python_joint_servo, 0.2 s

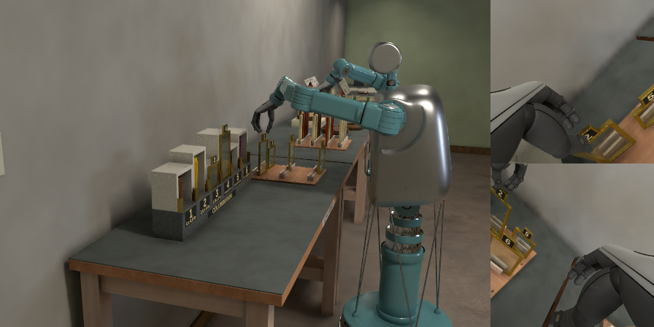R joints 145 81 -107 128 84 -82 48, 444 -336 264, 0 0 -100, 100 -1 0, 56, tips 14 11 124, 21 82 126, 4 82 126. L joints 112 1 -92 68 68 -76 66, 620 -52 201, 0 0 -100, -100 8 0, 20, tips 15 -29 124, 21 -64 125, 4 -65 125. Torso joints 235. Base. Camera -24 2070 612, 31 -92 -25, -94 -33 1
right.servo_j([2.528, 1.406, -1.866, 2.236, 1.472, -1.429, 0.845])
right.gripper.move(0.056)
right.move_thumb(0.014, 0.011, 0.124)
right.move_index(0.021, 0.082, 0.126)
right.move_middle(0.004, 0.082, 0.126)
left.servo_j([1.954, 0.016, -1.610, 1.192, 1.180, -1.326, 1.155])
left.gripper.move(0.020)
left.move_thumb(0.015, -0.029, 0.124)
left.move_index(0.021, -0.064, 0.125)
left.move_middle(0.004, -0.065, 0.125)
torso.move(0.235)
base.move(0.000, 0.000, 0.000)

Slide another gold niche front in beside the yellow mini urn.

right.move_thumb(0.015, 0.011, 0.124)
right.move_middle(0.004, 0.083, 0.126)
left.servo_j([1.920, 0.027, -1.620, 1.213, 1.154, -1.298, 1.172])
